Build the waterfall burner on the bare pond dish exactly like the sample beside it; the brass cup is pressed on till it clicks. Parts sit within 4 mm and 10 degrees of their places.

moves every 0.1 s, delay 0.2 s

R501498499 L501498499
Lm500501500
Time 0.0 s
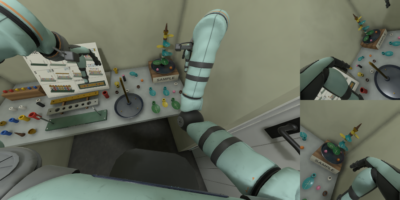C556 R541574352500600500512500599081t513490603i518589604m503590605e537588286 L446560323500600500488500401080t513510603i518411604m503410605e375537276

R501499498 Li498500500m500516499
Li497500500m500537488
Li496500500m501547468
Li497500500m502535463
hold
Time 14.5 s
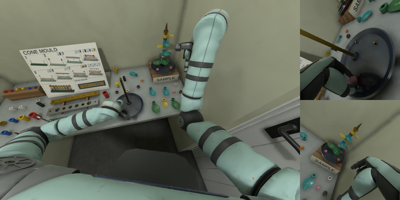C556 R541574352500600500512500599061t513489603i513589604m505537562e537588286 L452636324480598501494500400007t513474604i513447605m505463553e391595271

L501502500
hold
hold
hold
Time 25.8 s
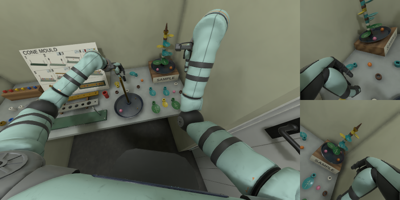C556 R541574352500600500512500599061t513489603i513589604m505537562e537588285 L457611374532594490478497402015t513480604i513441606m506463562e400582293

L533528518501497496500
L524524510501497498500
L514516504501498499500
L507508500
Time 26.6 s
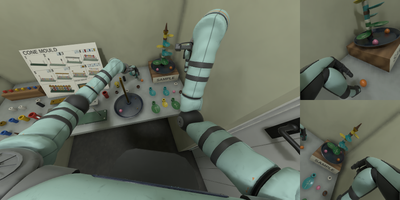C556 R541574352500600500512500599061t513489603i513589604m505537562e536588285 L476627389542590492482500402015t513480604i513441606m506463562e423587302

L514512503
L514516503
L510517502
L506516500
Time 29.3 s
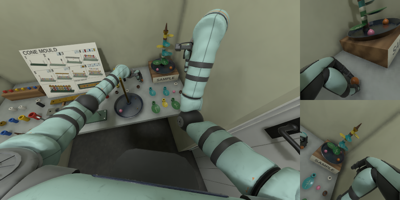C556 R541574352500600500512500599061t513489603i513589604m505537562e536588285 L482639390542591492482500402007t513476604i513449606m506463559e432588303

L502460495500498499500
L505449490500498497500
L508444483499497497500m500500498
L511443476499495497500
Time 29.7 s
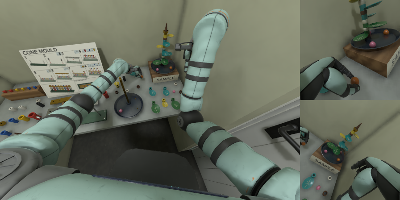C556 R541574352500600500512500599061t513489603i513589604m505537562e536588285 L483623389544590494485501401007t513476604i513449606m506463556e425586303

L515447468499494497500
L519453462499494497500m500500498
L520465456500493498500
L519478453500492499500
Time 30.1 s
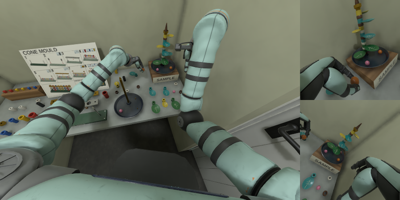C556 R541574352500600500512500599061t513489603i513589604m505537562e536588285 L489600376548588498494501400007t513476604i513449606m506463554e418584302

L516494452500493501500
L512508453499494502500
L505524455499495503500e498524481
L498536458499496503500
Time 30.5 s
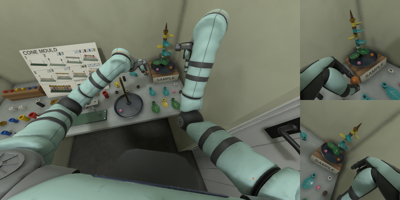C556 R541574352500600500512500599061t513489603i513589604m505537562e536588285 L494596359547588504505502400007t513476604i513449606m506463553e416587299

L490545464499497503500
L483550470499498503500
L478549477
L477545482498500501500
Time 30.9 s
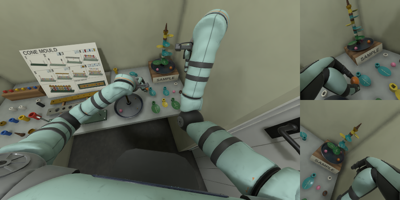C556 R541574352500600500512500599061t513489603i513589604m505537562e536588285 L490616341543590506511502401007t513476604i513449606m506463553e410601284

L480534485e480503477
L485522488e484499484
L493510493
L498502497
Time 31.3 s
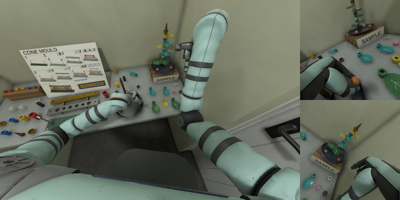C556 R541574352500600500512500599061t513489603i513589604m505537562e537588285 L482631335542590505511500401007t513476604i513449606m506463553e403603274

hold
hold
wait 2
L497500492
L493502485
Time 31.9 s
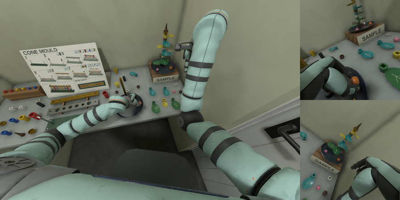C556 R541574352500600500512500599061t513489603i513589604m505537562e537588285 L481633334542591505511500401007t513476604i513449606m506463553e400603272

L492502484
L493502487
L496503493
L499503497
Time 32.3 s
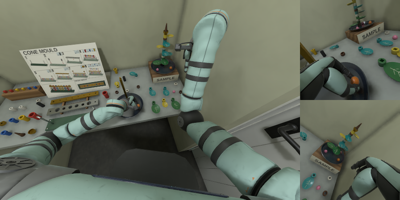C556 R541574352500600500512500599061t513489603i513589604m505537562e537588285 L478634330542591505511500401007t513476604i513449606m506463553e397603268

L501502499
L501502499
hold
hold
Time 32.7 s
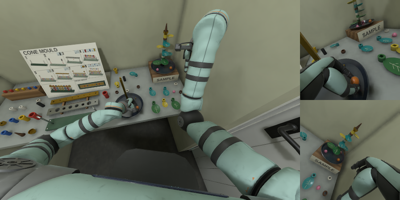C556 R541574352500600500512500599061t513489603i513589604m505537562e537588286 L477636328542591505511500401007t513476604i513449606m506463553e396604266

hold
L501501499
L501503499
L501502499
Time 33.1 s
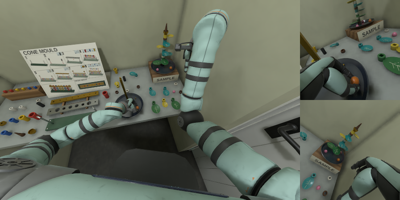C556 R541574352500600500512500599061t513489603i513589604m505537562e537588286 L477637328542591505511500401007t513476604i513449606m506463553e396604265

hold
hold
Lt501495498i501506498
Lt501496499i501505499m500500501
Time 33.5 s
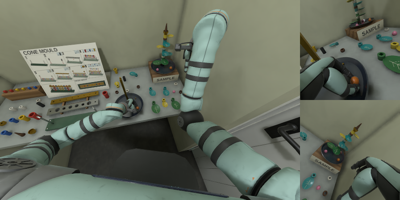C556 R541574352500600500512500599061t513489603i513589604m505537562e537588286 L477638328542591505511500401007t513476604i513449606m506463553e397604265

L501499499i501504499m500500502
Lt500496499m500500503
hold
hold
Lt500498499i500502499
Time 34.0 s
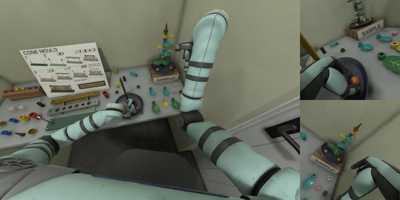C556 R541574352500600500512500599061t513489603i513589604m505537562e537588286 L477638328542591505511500401008t513476604i513449606m506463556e397604265

Lt501500500i499500500m500500499
Lt500501500i500499500
L501499500t500502500i500498500
Lt500502500i500497500
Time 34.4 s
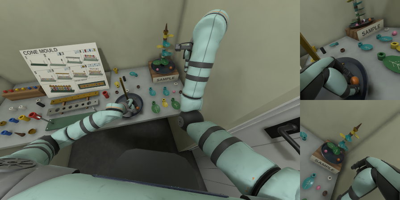C556 R541574352500600500512500599061t513489603i513589604m505537562e537588286 L477638328542591505511500401009t513477604i513448606m506463556e397604265

L501499499t500503500i500496500
Lt500505500i500491500m500500502
Lt500506500m500499503
Li499493500m499500505
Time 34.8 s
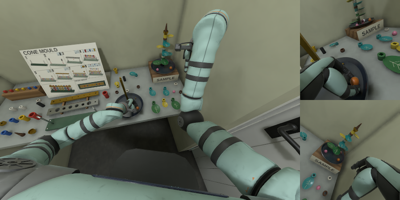C556 R541574352500600500512500599061t513489603i513589604m505537562e537588286 L477638328542591505511500401013t513480604i513445605m506463556e397604265

Lt499504501i499496500m499500504
L497494496t499499501i499499500m500501504
L490486489t500496500i500503500
L480480484499498499500t501491499i501508499m500500499
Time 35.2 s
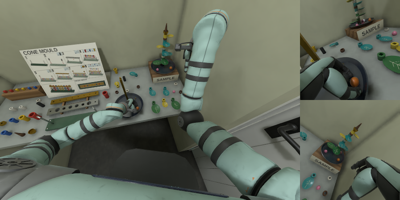C556 R541574352500600500512500599061t513489603i513589604m505537562e537588286 L477637328542590505511500401021t513484605i513438605m505463561e396604265

L469477483498495498500t501491498i501509498m500500497e471479485
L461474490498493498500t499500500i500499500m500500501
L457469503498492497500t499503501m500500502
L459465516499491498500
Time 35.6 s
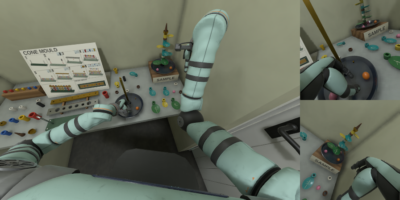C556 R541574352500600500512500599061t513489603i513589604m505537562e537588286 L464627322544590506518498402009t513476604i513446604m505463560e384595259

L462460525500491499500t500502500
L466456531500492500500
L470455534500494501500
L473455535501496502500
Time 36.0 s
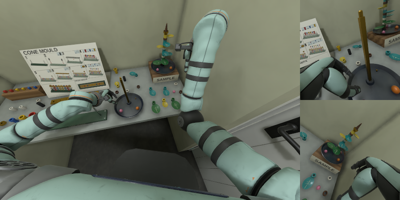C556 R541574352500600500512500599061t513489603i513589604m505537562e537588286 L447611333546588510530496405015t512480604i513441605m505463562e374578260

L477455534502498503500
L482461529502500504500
L487470522502502503500
L493481513501502502500
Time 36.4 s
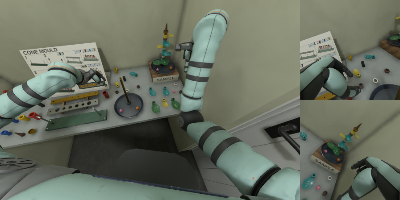C556 R541574352500600500512500599061t513489603i513589604m505537562e537588285 L436593348542590513533499406015t513480604i513441605m505463562e373565268

L497491504
L500497500501500501500
hold
hold
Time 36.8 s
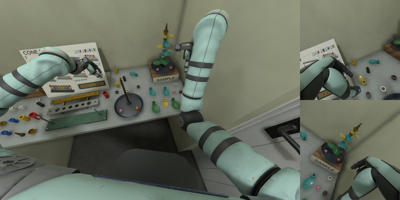C556 R541574352500600500512500599061t513489603i513589604m505537562e537588285 L434588351540591513531500405015t513480604i513441605m505463562e373562269

Re505501501
Re512502503
Re517503504
Re515502503
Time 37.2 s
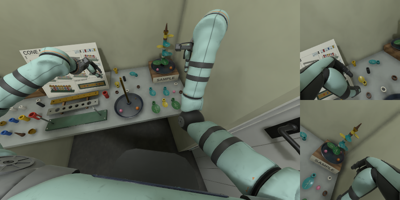C556 R541574352500600500512500599061t513489603i513589604m505537562e539589286 L434588351540591513531500405015t513480604i513441605m505463562e373562269

hold
hold
hold
B498503499
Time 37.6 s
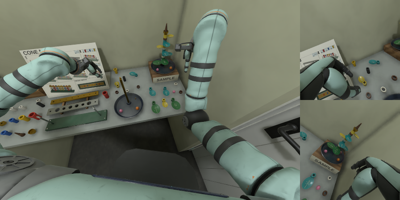C556 R541574352500600500512500599061t513489603i513589604m505537562e542589287 L434588351540591513531500405015t513480604i513441605m505463562e373562269

B494513495
B488526489
B482538484
B477546481
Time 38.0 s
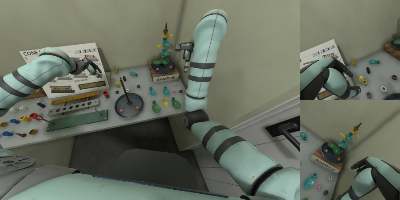C557 R540575352499600500512500599061t513489603i513589604m505537562e541589286 L433588351539591513531500405015t513480604i513441605m505463562e371562268

B475551480
B476551480
B478546481
B482537484
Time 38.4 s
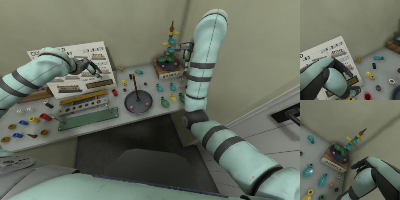C556 R541574352500600500512500599061t513489603i513589604m505537562e543589287 L434588352540591514531501405015t513480604i513441605m505463562e374562270

B488525490
B494512495
hold
hold
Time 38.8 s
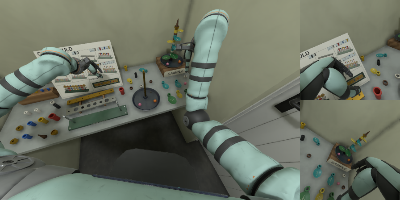C556 R542574352500600500512500599061t513489603i513589604m505537562e546589288 L435589352540591514531500405015t513480604i513441605m505463562e376563271

hold
hold
hold
hold
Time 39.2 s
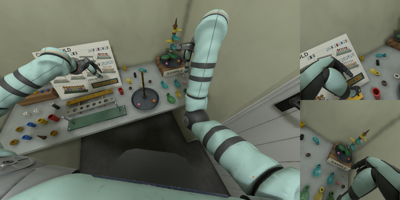C556 R541574352500600500512500599061t513489603i513589604m505537562e542589286 L434588351540591513531500405015t513480604i513441605m505463562e372562269

hold
hold
R506509504500500498500t500504501i500496501e520505501
R510519510500501495500t500510501i500491501e541509502
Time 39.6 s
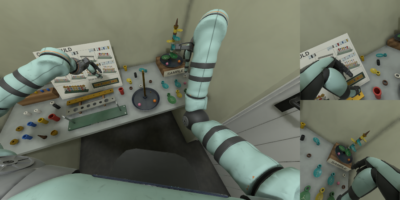C556 R541574352500600500512500599061t513489603i513589604m505537562e543589287 L434588352540591513531500405015t513480604i513441605m505463562e373562269

R515531516500501493500t500511501i500488501e558507501
R520541521499502492500t500513500i500487500e565501499
R523547524499503491500t500512500i500487500e553497498
R524549526500503490500t500512500i500488500e533496499
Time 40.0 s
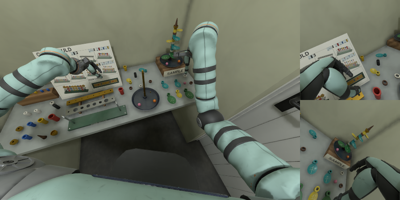C556 R546585358510600499514499599045t513500605i513578605m505537562e558592287 L434588352540591514531500405015t513480604i513441605m505463562e373562269

R522549529500504490500e519493501
R520548530501504492500t500510499i500491499
R519547527501501498500t500499500i500499500
R517544523500499503500t500502500i500498500
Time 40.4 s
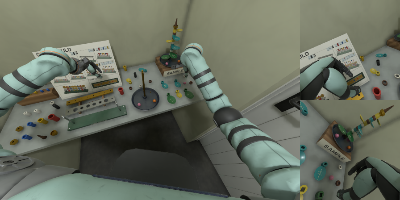C556 R556609372526597496520499598024t513514604i513563605m505537562e574588288 L434588351540591514531500405015t513480604i513441605m505463562e373562269

R514536515500498505500t500505500i500495500
R509525508501498505500t501520496i502480495m500500498
R505513502t500502500i499500500m500500501
R502503499501499501500i499506501m500500501
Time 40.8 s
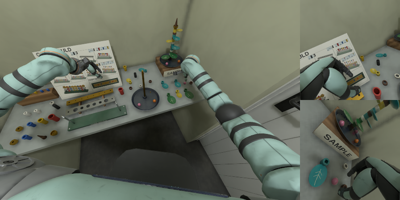C556 R562626380521598495519501598012t513521604i514555604m505537562e574586289 L434588351540591513531500405015t513480604i513441605m505463562e373562269

hold
hold
hold
hold
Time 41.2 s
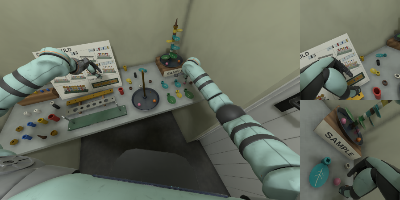C556 R562627380520598496518500598018t513518604i513561605m505537562e575587288 L434588351540591513531500405015t513480604i513441605m505463562e373562269

hold
R501497498
hold
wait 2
R504507502
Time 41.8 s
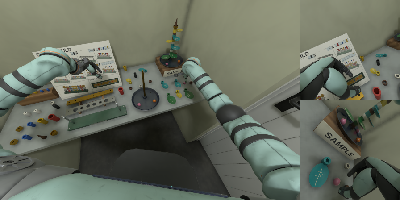C556 R562627380520598496518500598019t513518604i513561605m505537562e575587288 L434588351540591513531500405015t513480604i513441605m505463562e373562269

R508515506
R507518505500501500500
R505518503
R503516501
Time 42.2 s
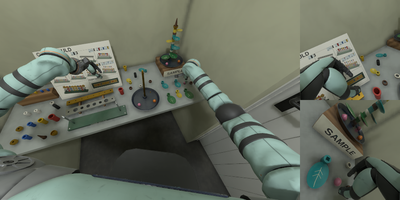C556 R564631382520598496518500598019t513517604i513561605m505537562e574586289 L434588351540591514531500405015t513480604i513441605m505463562e373562269

R502513499
R501507498
hold
hold
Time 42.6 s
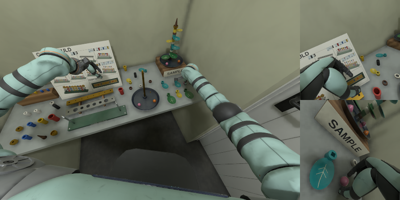C556 R565639383521598496519500598019t513517604i513561605m505537562e571585290 L434588351540591513531500405015t513480604i513441605m505463562e373562269

hold
Rt500505500i500495500
hold
Rt500505500i500495500
Rt500504500i500495500
Rt500504500i500495500
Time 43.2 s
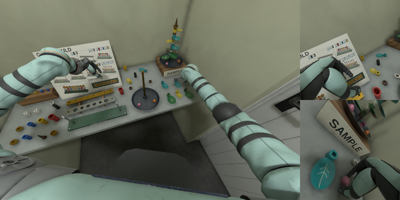C556 R565639383520598496519500598013t513521604i513557605m505537562e571586290 L434588351540591513531500405015t513480604i513441605m505463562e373562269

Rt500504500i500495500
Rt500501499i500498499
Rt500505498i501494498m500500498
Rt500508498i501492498m500500497
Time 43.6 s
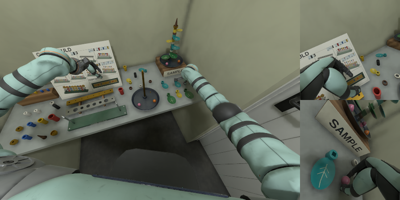C556 R565639383520598496519500598009t513524605i513554606m505537562e571586290 L434588351540591513531500405015t513480604i513441605m505463562e373562269

Ri501493498
Rt501508498i501493498m500500497
hold
R498494497500498500500i501493498m500500497
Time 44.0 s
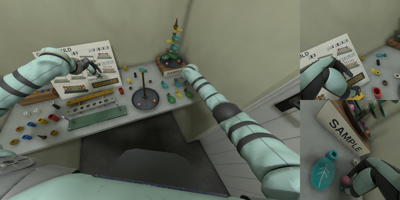C556 R565639383520598496519500598007t512525604i513552605m505537560e571586290 L434588351540591513531500405015t513480604i513441605m505463562e373562269

R492487496500495500500
R483483494501490500500
R472482489501483500500m500500498
R464483485500478500500e509507493
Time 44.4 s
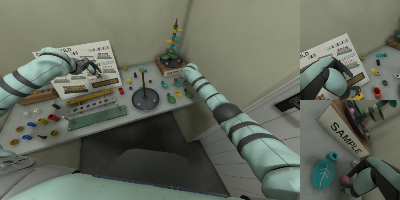C556 R562636382521598497513500599007t513525604i513552605m505537557e573587288 L434588351540591513531500405015t513480604i513441605m505463562e373562269

R459485483500476500500e506505495
R456487484501475500500m500500498e501504497
R455489485501474500500
R454491485500474500500
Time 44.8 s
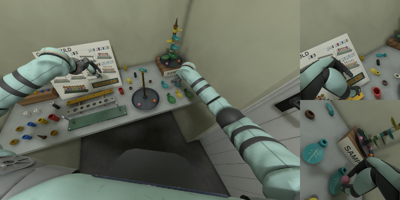C556 R545629376521598506480499598007t513525604i513552605m505537555e576591286 L434588351540591513531500405015t513480604i513441605m505463562e373562269

R455493485500474500500
R455496485500474501500
R455499484499474501500
R457504483498475500500
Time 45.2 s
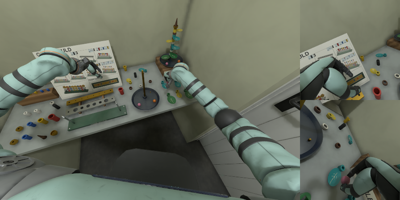C556 R525626371518597515444498583007t513525604i513552605m505537554e573591286 L434588351540591513531500405015t513480604i513441605m505463562e373562269

R460509482498477501500
R468512484498482501500
R477512487499488501500
R486508492499493501500
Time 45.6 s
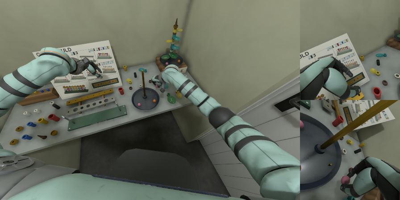C556 R508629365513598518420500560007t513525604i513552605m505537554e568590287 L434588351540591513531500405015t513480604i513441605m505463562e373562269

R495503496
hold
hold
R497501498
